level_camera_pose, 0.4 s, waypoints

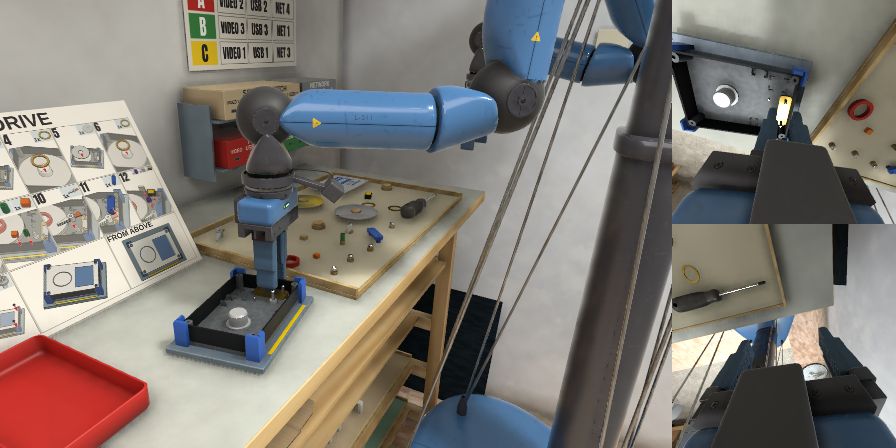R 331 207 1104, 0 100 0, 54 0 84, 94. L -87 310 603, 0 100 0, 29 0 96, 21. Base. Camera 360, 1 36 93, 100 -2 0
R583552526500600500554500584094 L478578401500600500529500596021 B500500500

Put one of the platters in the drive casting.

L477572405500600500534500594036
